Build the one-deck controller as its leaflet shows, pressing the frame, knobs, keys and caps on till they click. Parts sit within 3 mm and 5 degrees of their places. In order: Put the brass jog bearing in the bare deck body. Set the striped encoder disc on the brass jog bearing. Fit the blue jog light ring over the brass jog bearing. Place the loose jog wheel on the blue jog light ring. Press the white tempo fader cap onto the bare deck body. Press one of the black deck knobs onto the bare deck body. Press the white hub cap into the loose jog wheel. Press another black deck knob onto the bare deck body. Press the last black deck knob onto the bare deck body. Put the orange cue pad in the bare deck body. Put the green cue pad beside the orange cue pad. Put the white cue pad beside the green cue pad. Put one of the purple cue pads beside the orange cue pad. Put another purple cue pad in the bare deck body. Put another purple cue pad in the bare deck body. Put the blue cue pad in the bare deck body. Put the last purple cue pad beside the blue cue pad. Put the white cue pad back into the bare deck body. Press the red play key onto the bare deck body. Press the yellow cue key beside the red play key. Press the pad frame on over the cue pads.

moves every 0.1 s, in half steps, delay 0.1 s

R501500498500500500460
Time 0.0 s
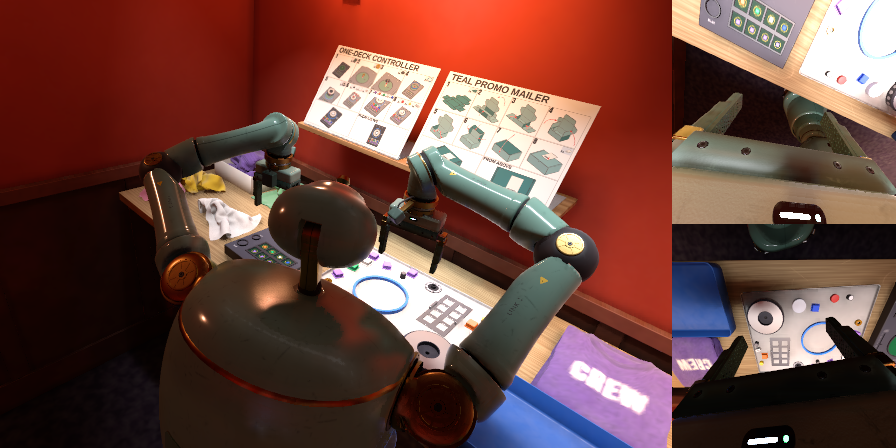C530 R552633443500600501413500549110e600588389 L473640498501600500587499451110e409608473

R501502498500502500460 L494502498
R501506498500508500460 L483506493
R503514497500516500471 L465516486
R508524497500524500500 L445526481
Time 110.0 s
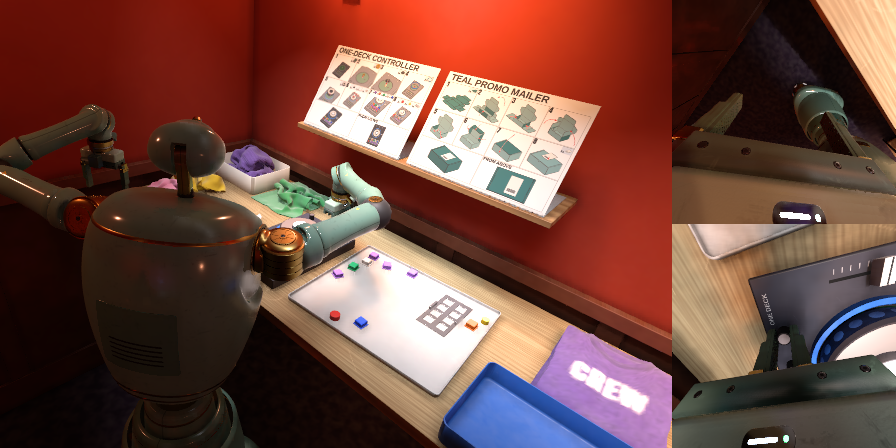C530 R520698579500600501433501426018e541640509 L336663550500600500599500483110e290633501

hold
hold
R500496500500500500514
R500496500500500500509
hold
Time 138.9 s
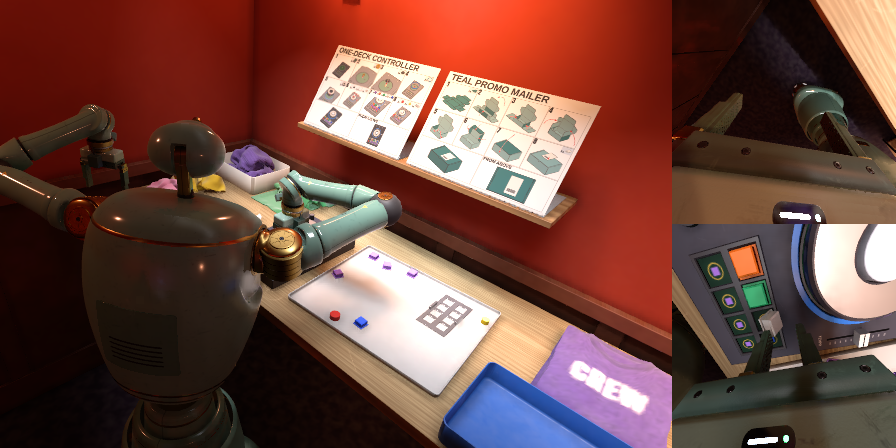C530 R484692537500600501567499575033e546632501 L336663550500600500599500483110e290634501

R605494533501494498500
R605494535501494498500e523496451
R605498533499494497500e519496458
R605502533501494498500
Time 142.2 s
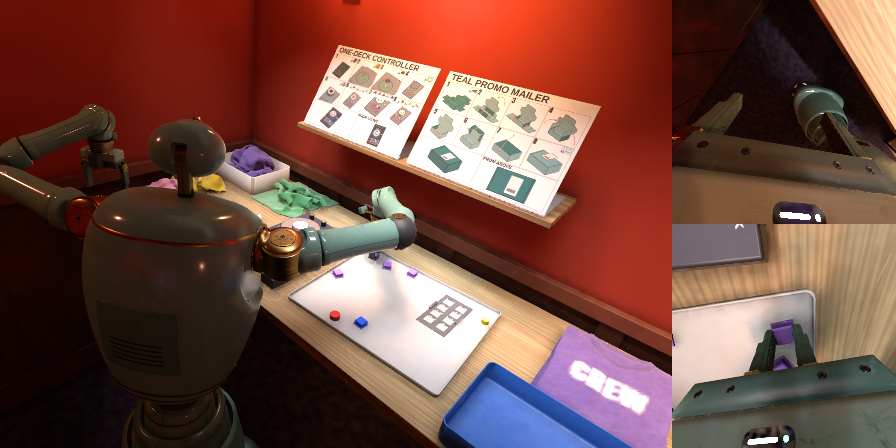C530 R554707559500600501557499582025e555640487 L336663550500600500599500483110e290633501

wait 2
R501494498
R499484497
R484468496500502500500
R466456493500504500500
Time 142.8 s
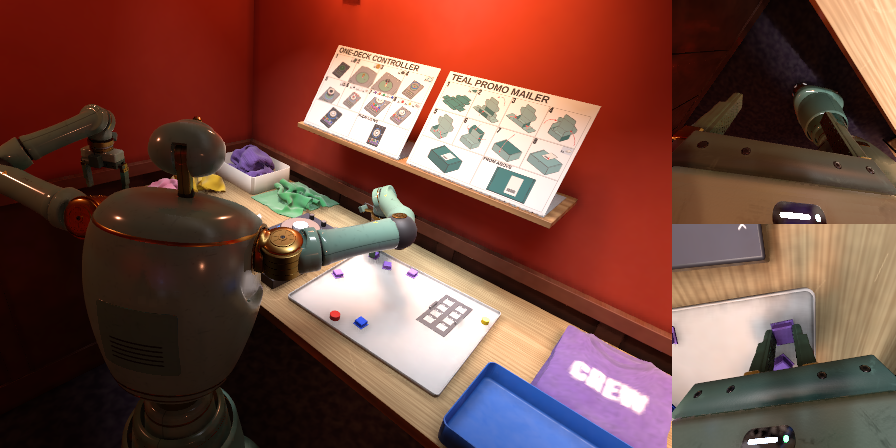C530 R554705559500600501557499582025e555639486 L336663550500600500599500483110e290633501

R439454487500504500500
R413458481500504500500e500478494
R401460478500504500500e498476499
R397460477497504501500
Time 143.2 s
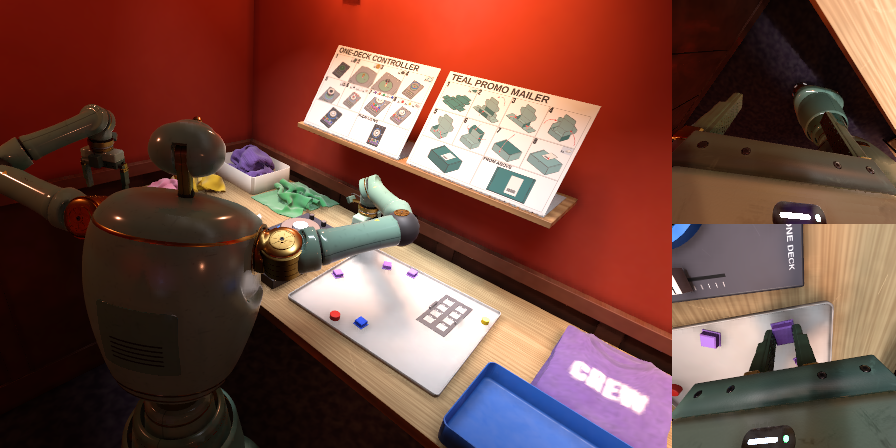C530 R540696556501600501560498580025e555636484 L336663550500600500599500483110e290633501

R397462477497504501500
R397462477499504502500
R397464477499504502500
R397468479499504502500
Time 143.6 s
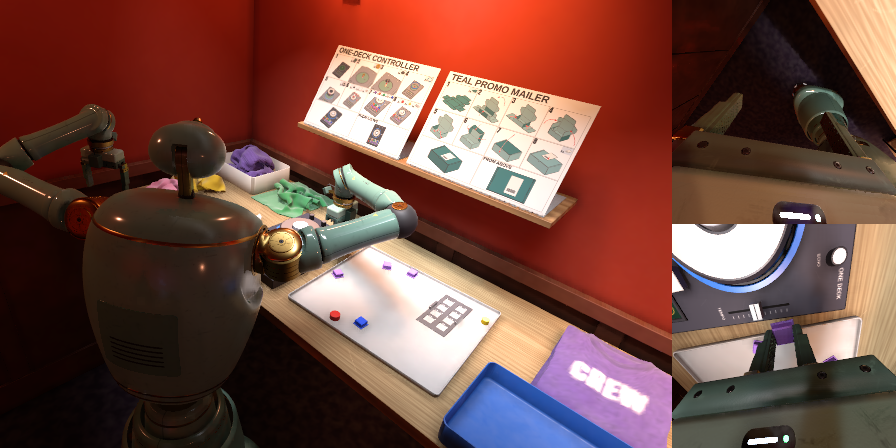C530 R518688551501600501562498578025e554631487 L336663550500600500599500483110e290634501

R395480478499504502500
R391492477499504502500
R391498477499504502500
R391500477499504502500
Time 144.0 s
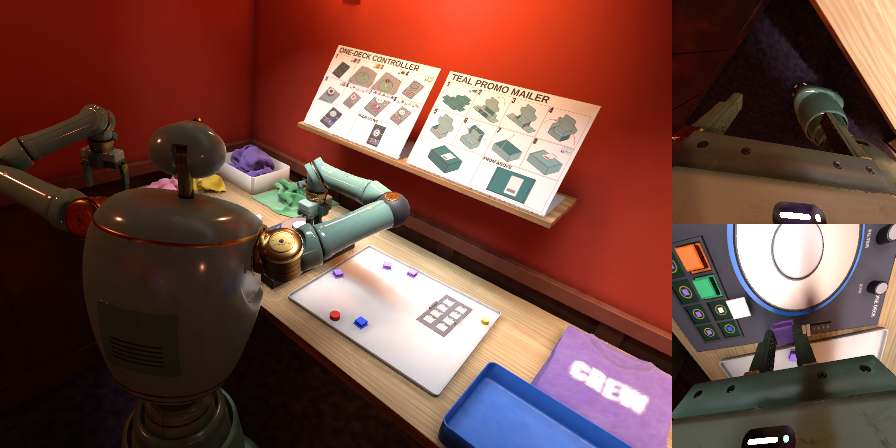C530 R496684547501600501565499576025e549628495 L336663550500600500599500483110e290634501

R391504477499504502500
R393508477
R393516477499502502500
R395520478501502503500
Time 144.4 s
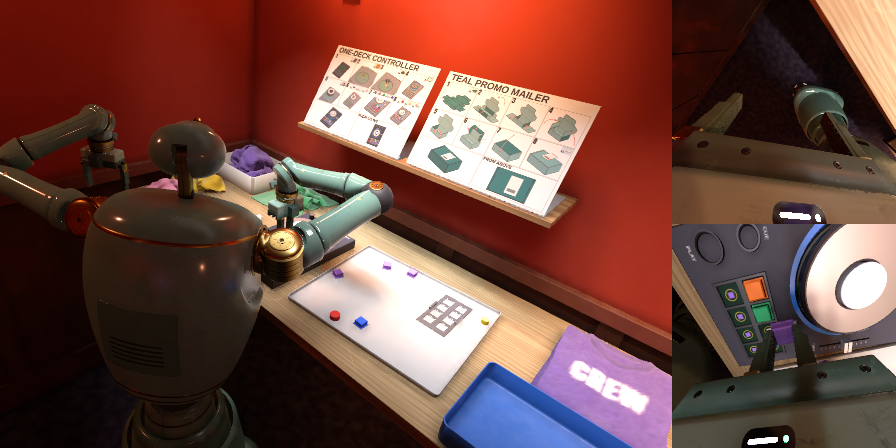C530 R473685542500600501566499575025e540628507 L336663550500600500599500483110e290634501

R405522480502502501500
R420522484
R448524490499502502500
R472526494
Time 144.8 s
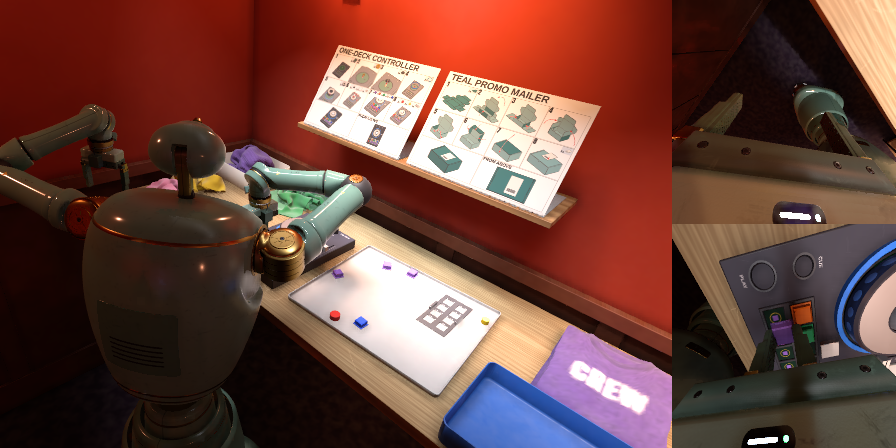C530 R455690539501600502567498574025e526630520 L336663550500600500599500483110e290634501

R491520496
R496514499
R498508499
R500506500
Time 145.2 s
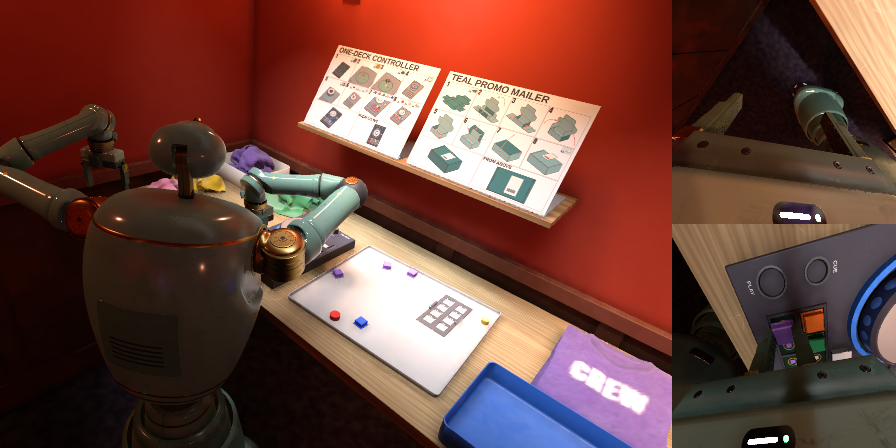C530 R453694538500600501568499573025e524633522 L336663550500600500599500483110e290634501

hold
hold
hold
R501506498
R501512498
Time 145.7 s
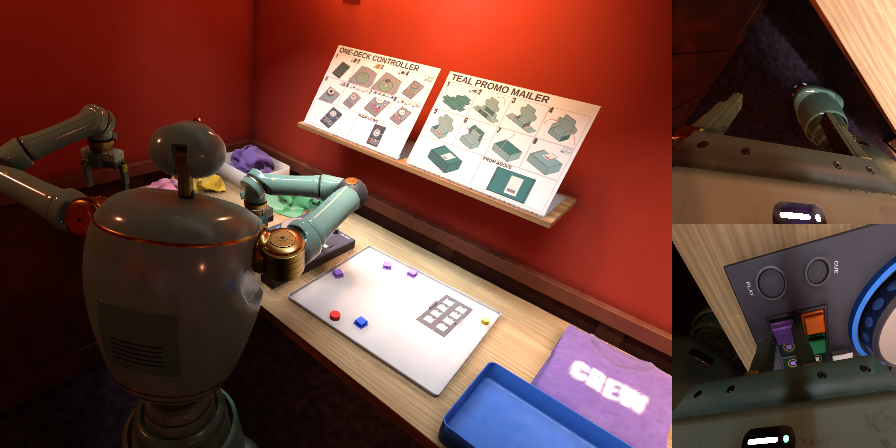C530 R453695538500600501568499573025e524633522 L336663550500600500599500483110e290634501

R501512498
R500510500
R500508500
R500506500
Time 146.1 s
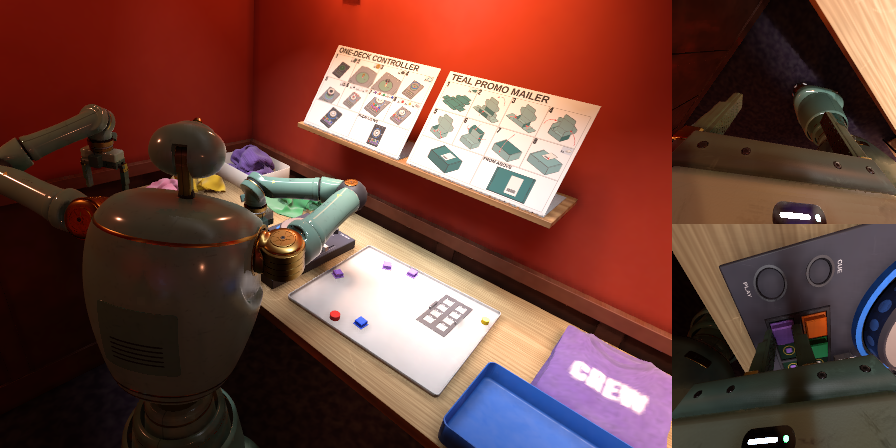C530 R453698538500600501568499573025e524635523 L336663550500600500599500483110e290634501

hold
hold
R501500498500500500514
R501500498500500500508
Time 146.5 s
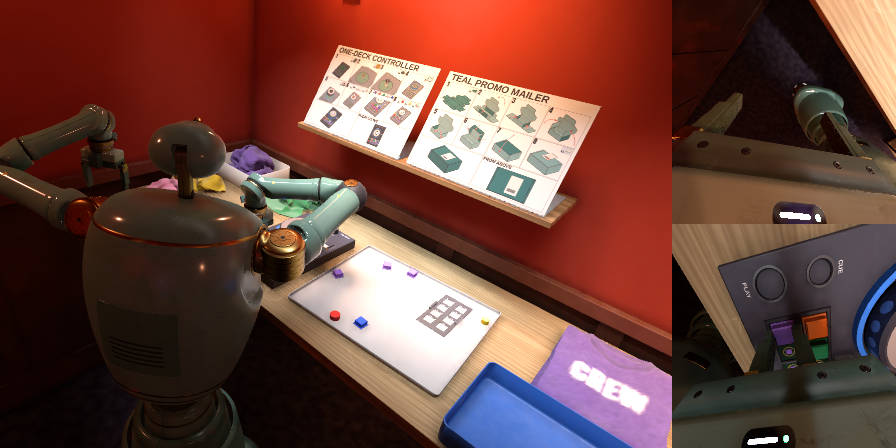C530 R453698538500600501568499573026e524635523 L336663550500600500599500483110e290634501

hold
hold
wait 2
R498486499
R503472499
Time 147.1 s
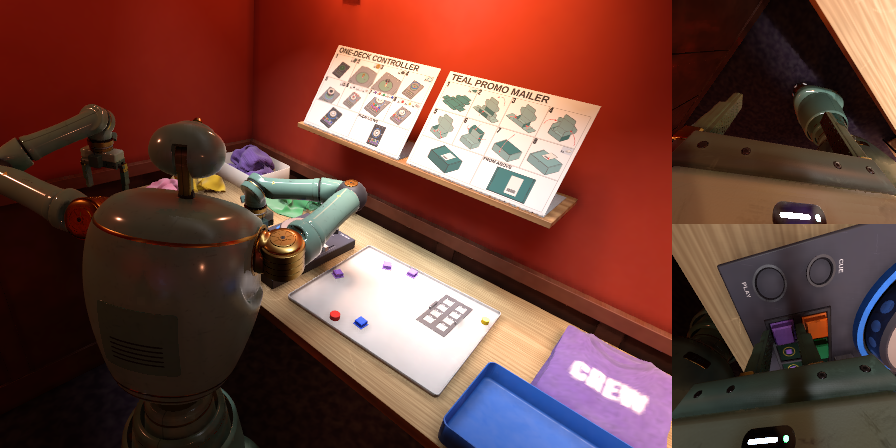C530 R453698538500600501568500573033e524635523 L336663550500600500599500483110e290634501

R519460501500494500500
R540458501500488500500
R572464502500482500500
R598476506500480500507
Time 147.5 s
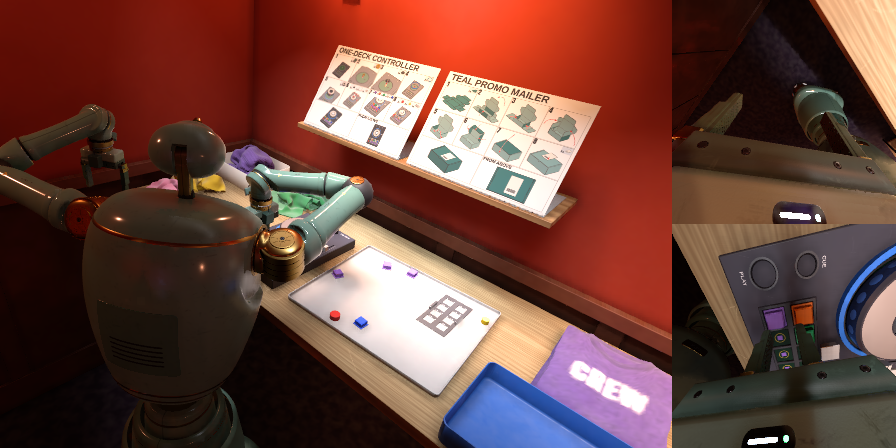C530 R459690539499600501563499577033e527631519 L336663550500600500599500483110e290634501

R611482507498480499500
R614484506498482499500
R614490506498482499500
R614498506501480498500e553498420
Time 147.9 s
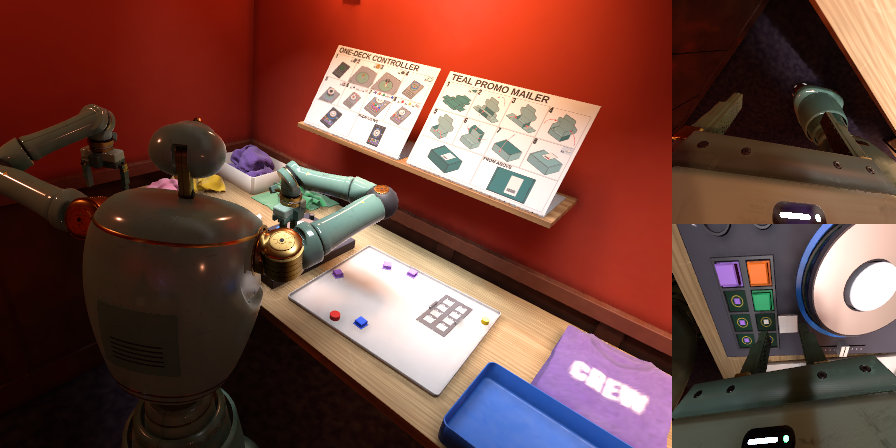C530 R482686540499600501552500586040e543629504 L336663550500600500599500483110e290634501

R615504508501480498500
R615508508501482498500
R615512508499484497500
R615514508499484497500
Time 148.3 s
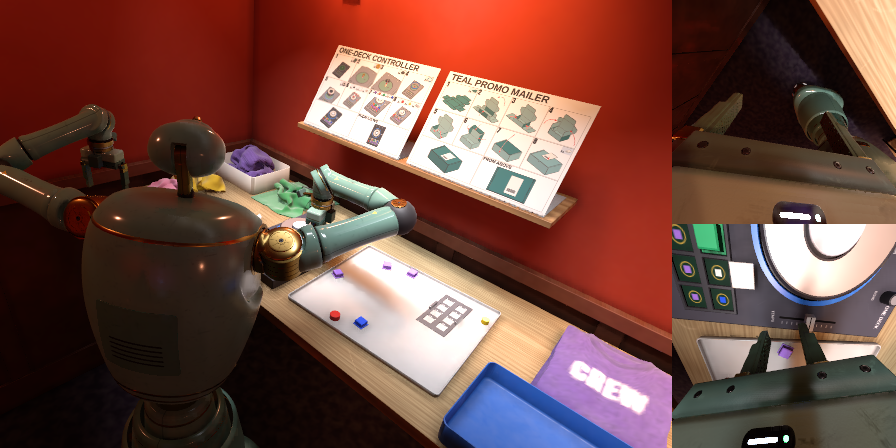C530 R506687542499600501539500592040e553630488 L336663550500600500599500483110e290633501

R615514508501484498500
R615514508501484498500
R615514508501484498500
R615514508499486497500
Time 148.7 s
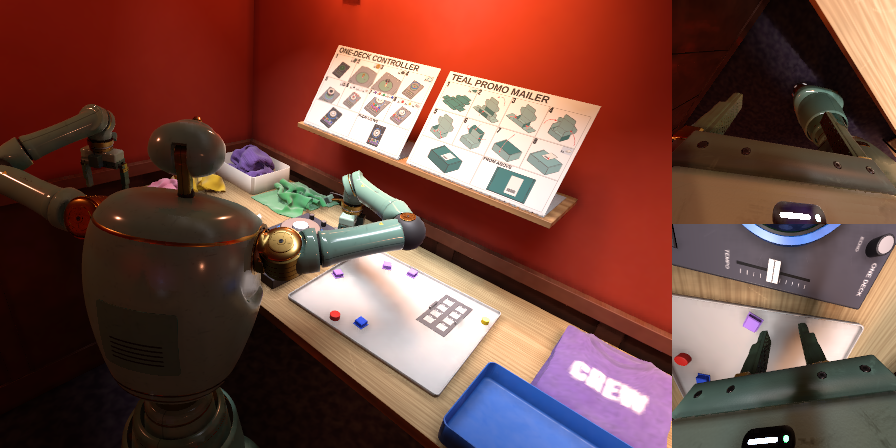C530 R530690544499600501528500596040e557634477 L336663550500600500599500483110e290633501

R615514508499488497500
R613514508501488498500
R605514507501490498500
R590514505501492496500
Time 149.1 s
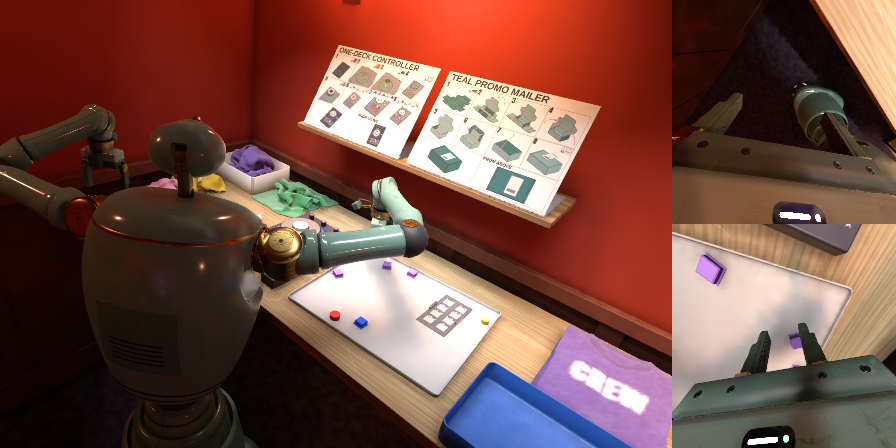C530 R554693545499600500519500598040e559636472 L336663550500600500599500483110e290633501

R561520504501494496500
R533524504e499498508
R512522503
R504516500
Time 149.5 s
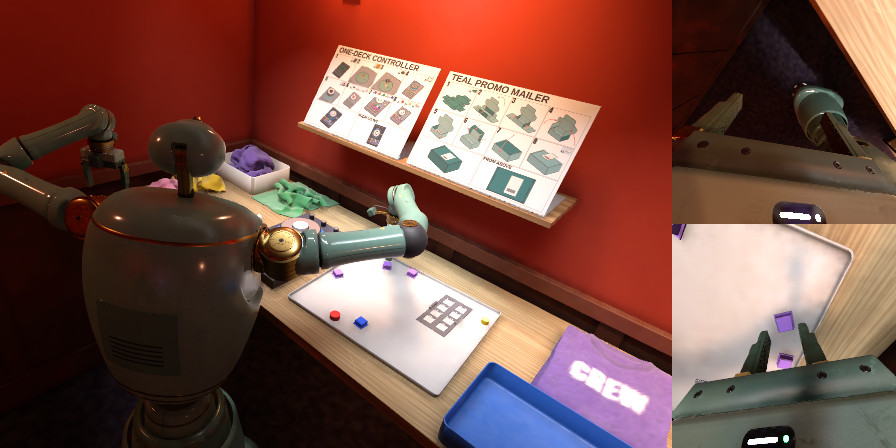C530 R565698546500600501515499599040e559637473 L336663550500600500599500483110e290633501

hold
R500502500500500500500
hold
hold
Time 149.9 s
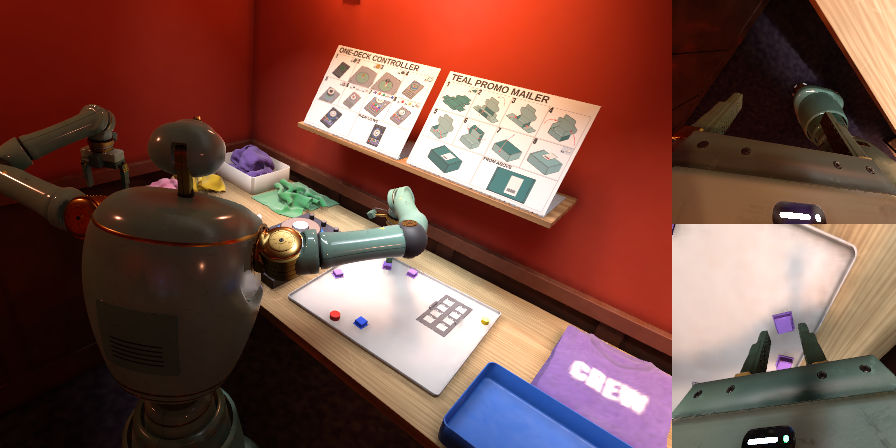C530 R565699546501600501515499599040e559637473 L336663550500600500599500483110e290633501

R498506499
R498514499500498500500
R500522500
R500526500
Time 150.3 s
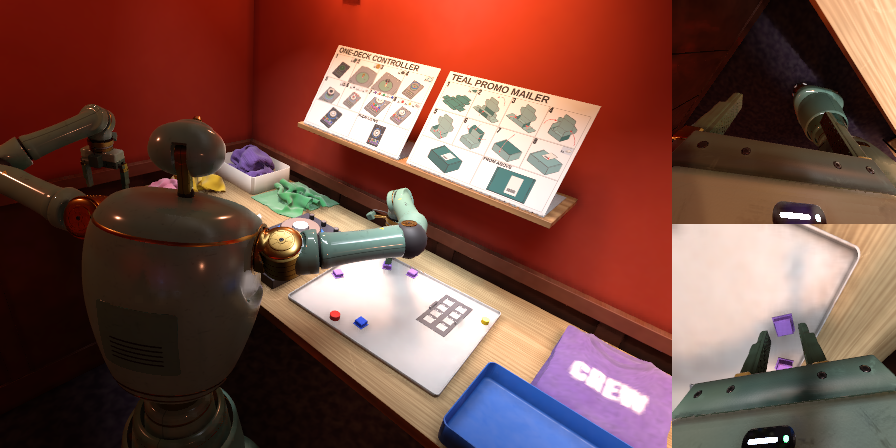C530 R565701546501600500515499599040e559637474 L336663550500600500599500483110e290633501

R501524498
R501518498
R500510500
R498506499
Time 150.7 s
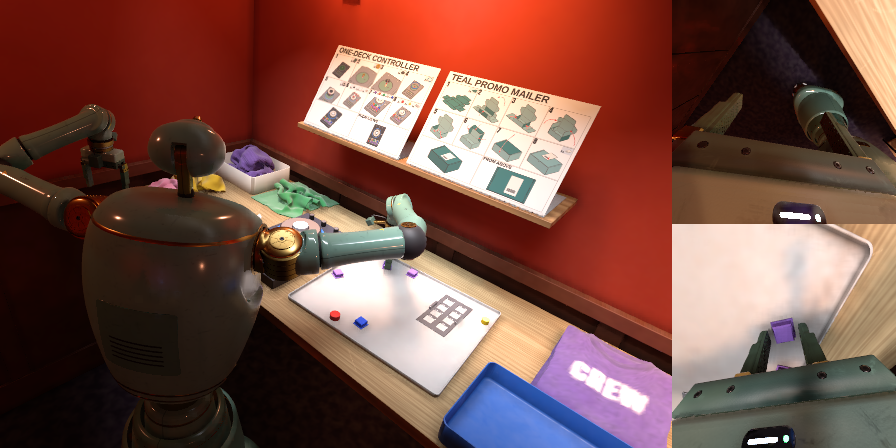C530 R565706546501600500515499599040e559639474 L336663550500600500599500483110e290633501

hold
R501502498
R501500498500500500460
hold
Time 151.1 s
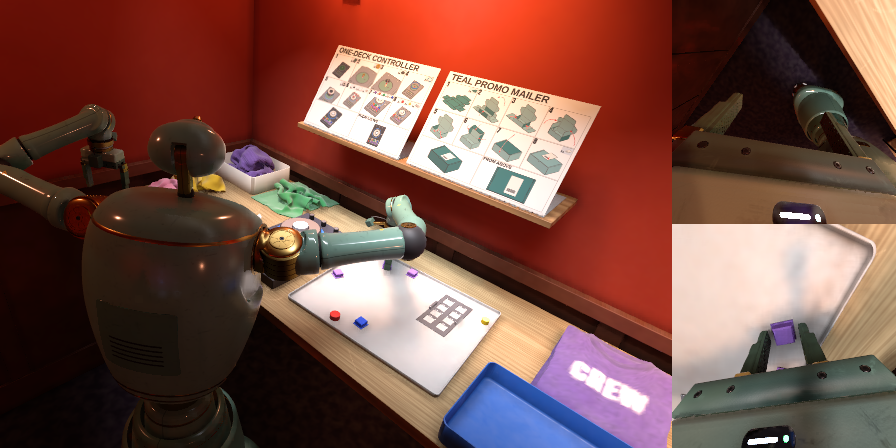C530 R565707546501600500515500599037e559639474 L336663550500600500599500483110e290633501

hold
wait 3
R500494500
R498486499500502500500
R484470498500506500500
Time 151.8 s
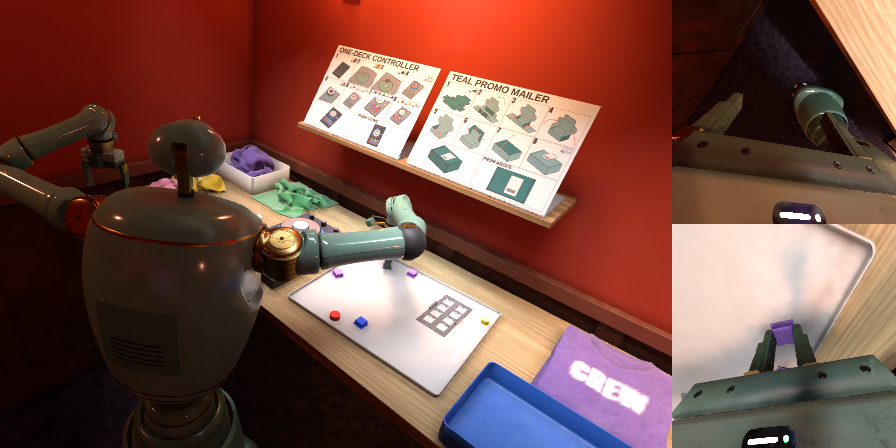C530 R565706546501600500515500599025e559639474 L336663550500600500599500483110e290633501

R464460494500512500500
R433460489500516500500
R409468486499520502500
R396472485499520502500
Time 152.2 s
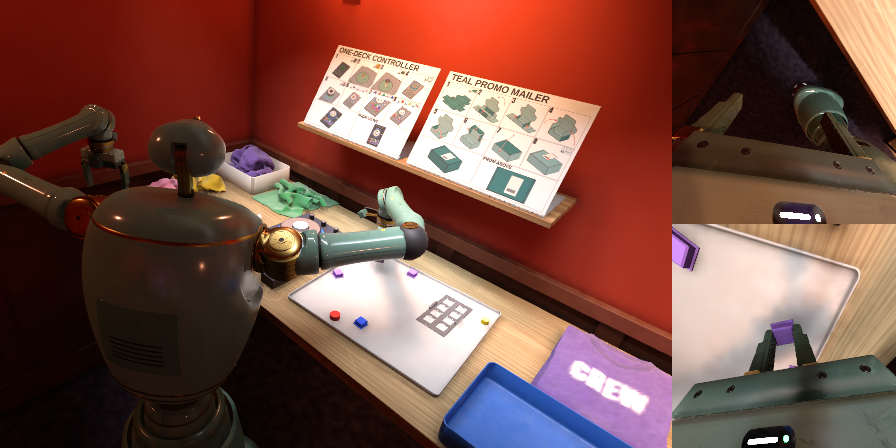C530 R555699545501600501524499597025e559638472 L336663550500600500599500483110e290633501

R394472484499520502500
R394472484499520502500
R393472484499520502500
R393472484499518502500e492478531
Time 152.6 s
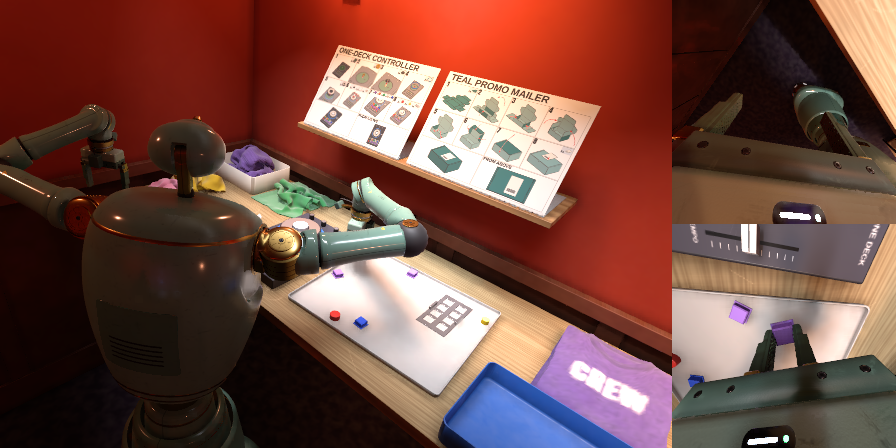C530 R533693542501600501538499592025e559636473 L336663550500600500599500483110e290633501

R393474484499518502500
R393484484499518502500
R391494483499516502500
R391500483499516502500
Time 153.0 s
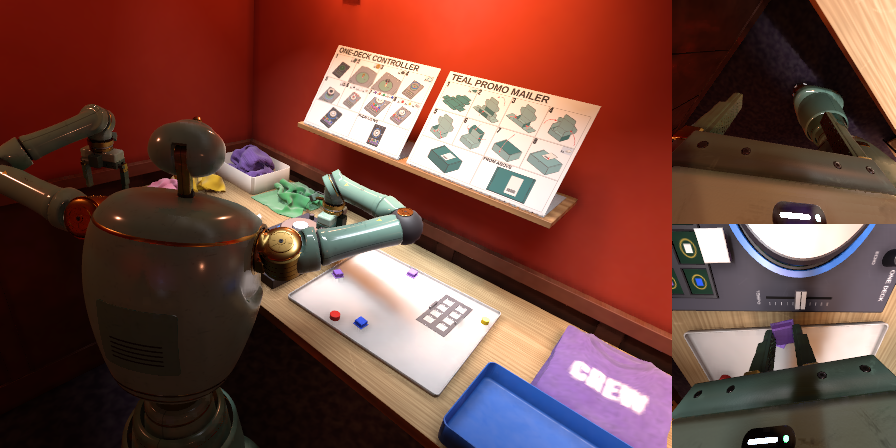C530 R510689539501600501550499587025e556632480 L336663550500600500599500483110e290633501

R390502485499516502500
R390504485499516502500
R390504485499514502500
R391502483501514503500
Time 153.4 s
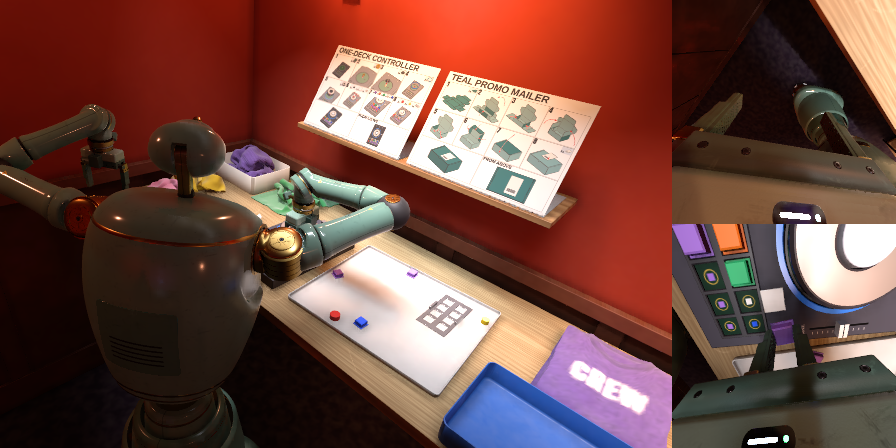C530 R487689536501600501560499580025e549630494 L336663550500600500599500483110e290633501

R393502484501512503500e435492578
R403504485499510502500
R416506489499508502500
R443514493
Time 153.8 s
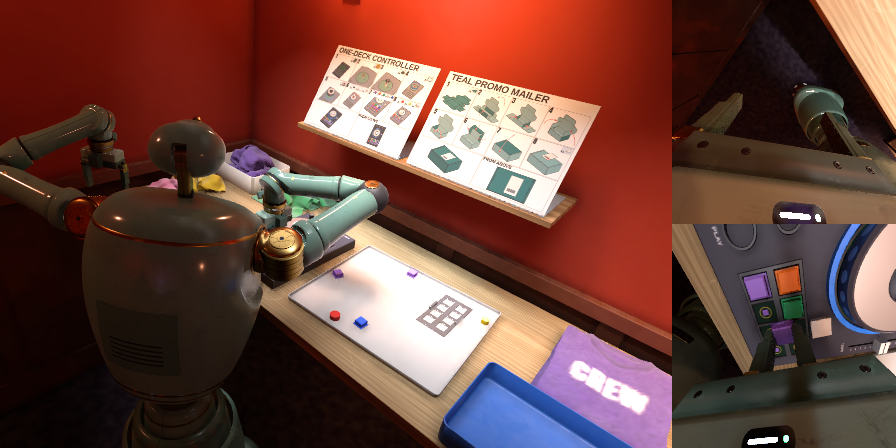C530 R466690533500600501566499575025e537629510 L336663550500600500599500483110e290633501

R470520495499502502500
R488520497499502502500
R496514499
R498508499
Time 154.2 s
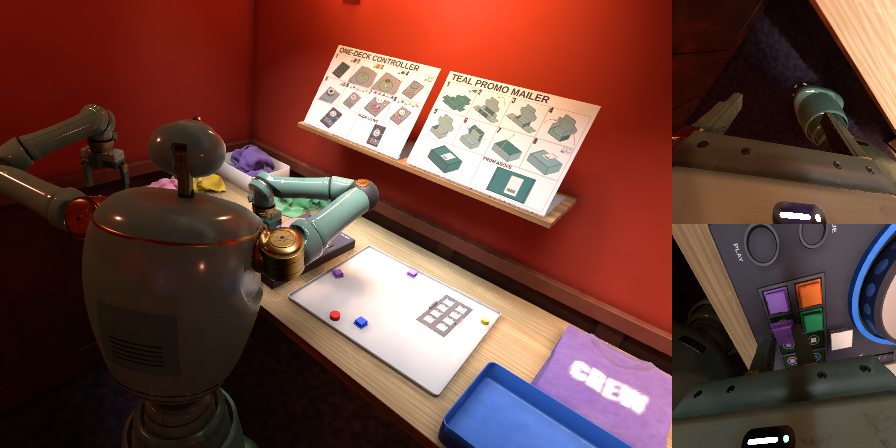C530 R460694532499600501568500573025e531631517 L336663550500600500599500483110e290634501

R500506500
hold
R501500498
hold
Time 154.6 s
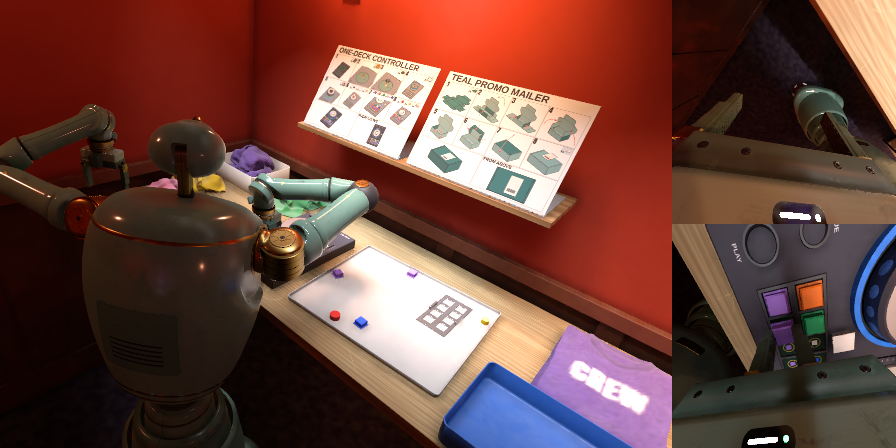C530 R460695532499600501568500574025e531632517 L336663550500600500599500483110e290634501

hold
R500506500
R500512500
R501514498
R501510498
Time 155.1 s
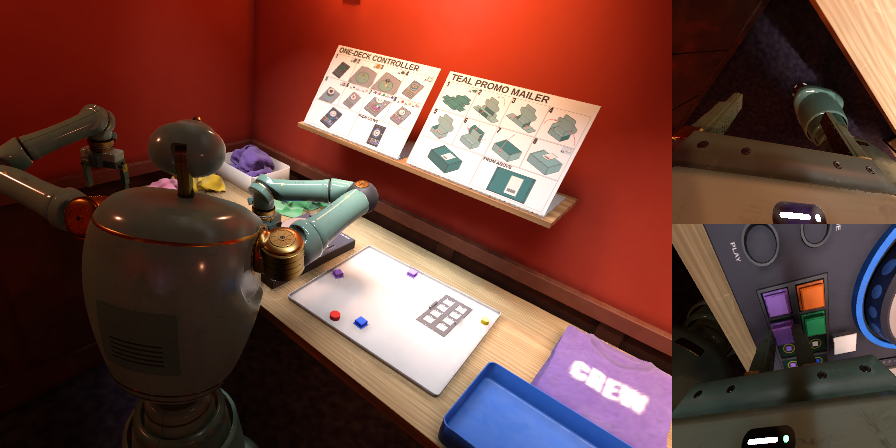C530 R460696532499600501568500574025e531633517 L336663550500600500599500483110e290634501

R500508500
R498506499
hold
hold
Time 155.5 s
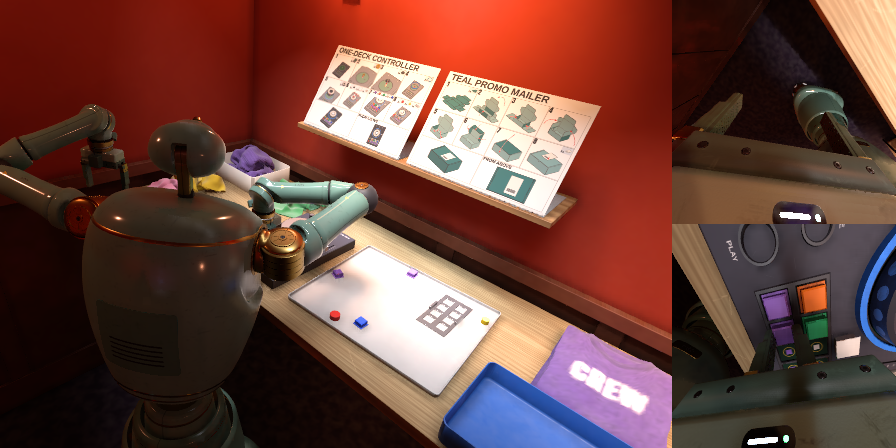C530 R460698532499600501568500573025e531634517 L336663550500600500599500483110e290634501

R501500498500500500515
R501500498500500500508
hold
hold
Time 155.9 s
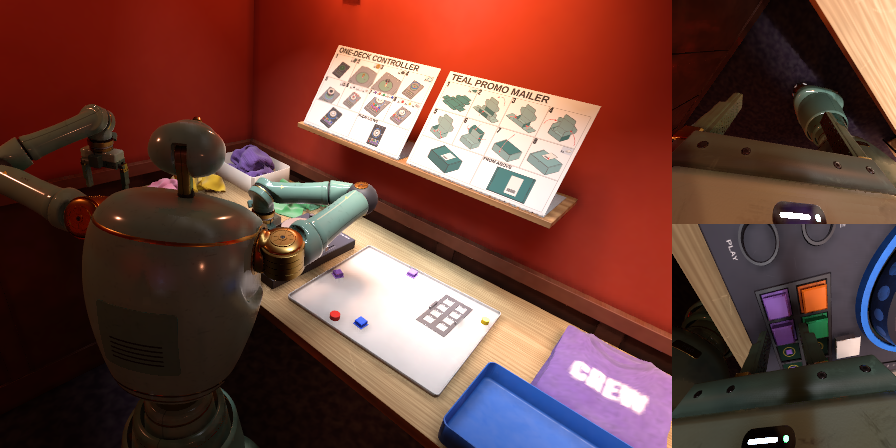C530 R460698532500600501568499574038e531634517 L336663550500600500599500483110e290634501

hold
hold
R500486500
R502472501500502500500
R509464499500510500500
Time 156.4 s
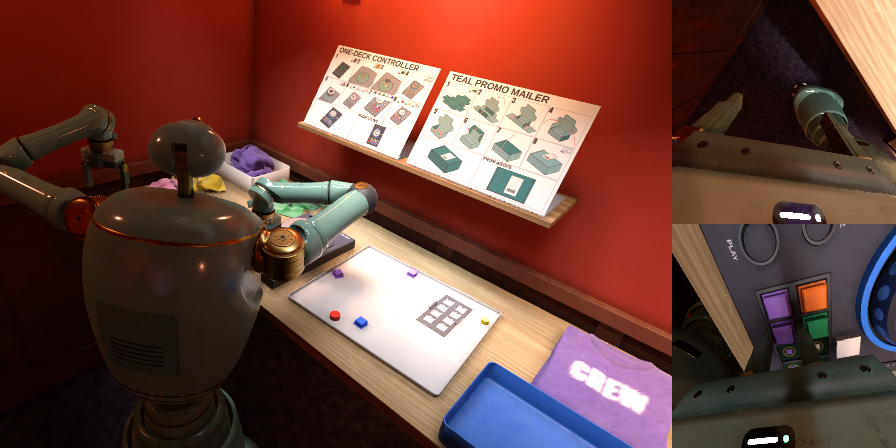C530 R460697532499600501568500574033e531633517 L336663550500600500599500483110e290634501

R522466500500520500500
R551478501500530500500
R578492503500536500507
R591500503500538500500
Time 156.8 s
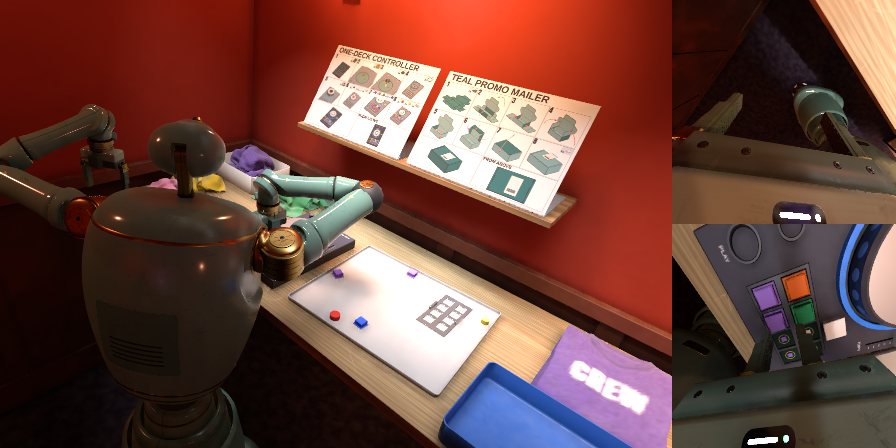C530 R465691532499600501577500564033e536631512 L336663550500600500599500483110e290634501

R595502503501538498500
R597502504501538498500
R597502504500538500500
R599504504498538499500
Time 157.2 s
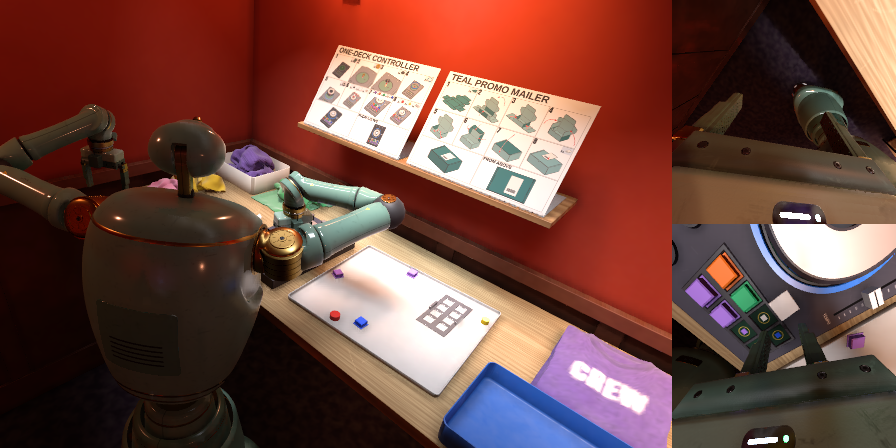C530 R485691533499600502592500540040e549633497 L336663550500600500599500483110e290634501

R603504506499538497500
R606502505499538497500
R606502505501538498500
R607502506501538498500
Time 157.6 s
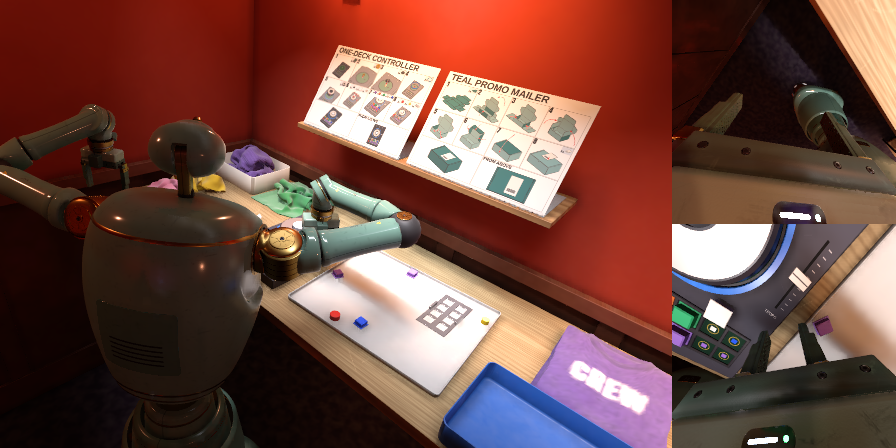C530 R507692534500600501599500513040e557636481 L336663550500600500599500483110e290634501

R612504505499538497500
R614504506499538497500
R614504506501536498500
R613502508501536498500
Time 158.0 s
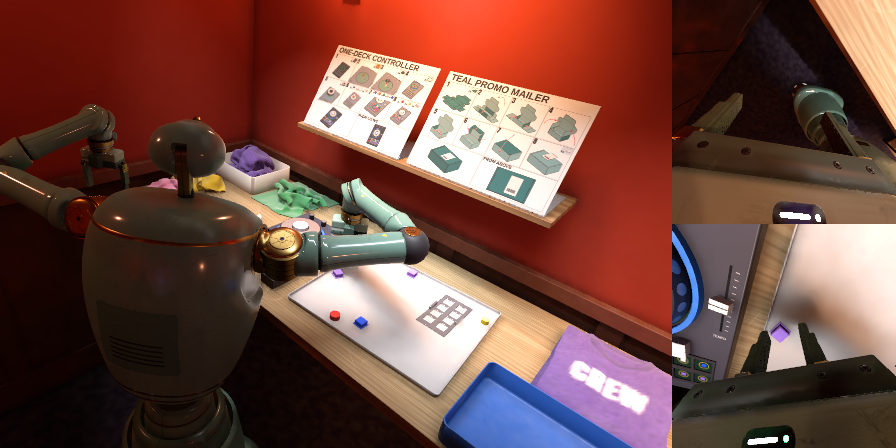C530 R530693535500600501599500485040e560640468 L336663550500600500599500483110e290634501

R613502508501534498500
R614504506499532497500e502500490
R614504506499530497500e501494498
R616502507501530498500
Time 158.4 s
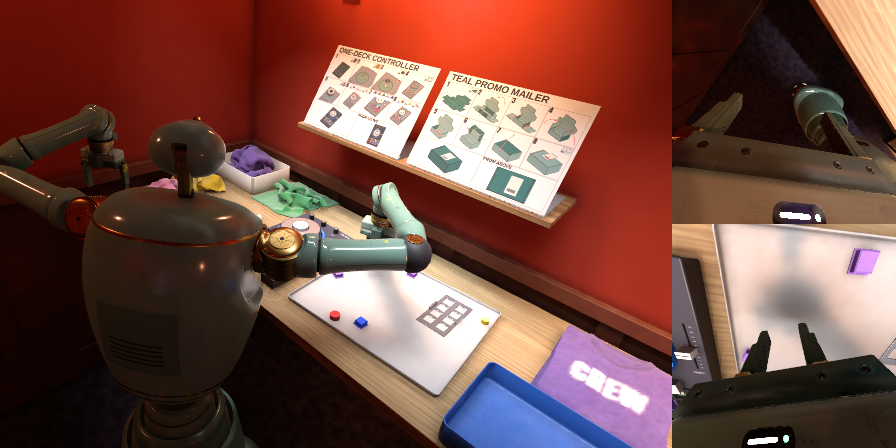C530 R554694536500600500592500461040e561641464 L336663550500600500599500483110e290634501

R613502508501528498500
R603504506501522498500
R586506506501516498500
R559512504501512498500
